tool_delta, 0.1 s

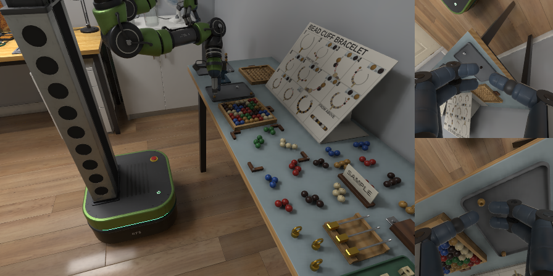R 39 480 886, 9 100 4, 7 -5 100, 12, tips 0 -15 130, 12 14 131, -12 14 131. L -73 346 1361, 13 87 -48, 52 35 77, 13, tips 0 15 130, 12 -15 131, -12 -14 131. Base. Camera 1308, 0 63 77, 100 0 0

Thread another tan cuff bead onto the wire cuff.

R501499502501500501499t500500500i500501500m500500500 L500500500500500500499t500500500i500500500m500500500 B500500500
